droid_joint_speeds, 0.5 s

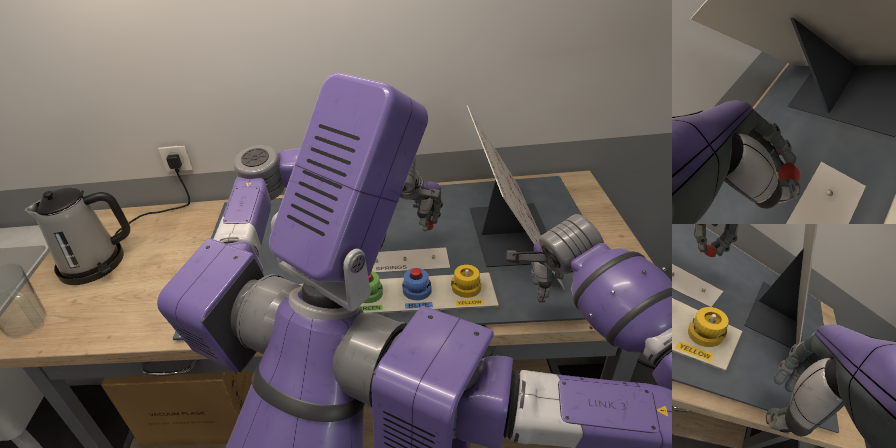R joints 112 77 -69 132 76 -72 39, 446 -229 138, 0 0 -100, 95 31 0, 28, tips 15 25 124, 24 68 125, 6 68 125, -10 40 66. L joints 129 33 -96 104 63 -77 75, 573 62 120, 0 0 -100, -100 0 0, 17, tips 15 -30 124, 24 -62 125, 7 -63 125, -10 -42 56. Torso joints 409. Base. Camera -308 -353 855, 63 50 -59, 54 -83 -12

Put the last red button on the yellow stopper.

[-0.15, 0.38, -0.03, -0.12, 0.12, 0.30, -0.43, 0.71, 0.000, 0.000, 0.000, 0.000, 0.000, 0.000, 0.000, 0.000, 0.000, 0.000, 0.000, 0.000, -0.01, -0.50, 0.06, 0.13, -0.02, -0.32, 0.55, 0.98, 0.000, 0.000, 0.000, 0.000, 0.000, 0.000, 0.000, 0.000, 0.000, 0.000, 0.000, 0.000, 0.005, 0.000, 0.000, 0.000]
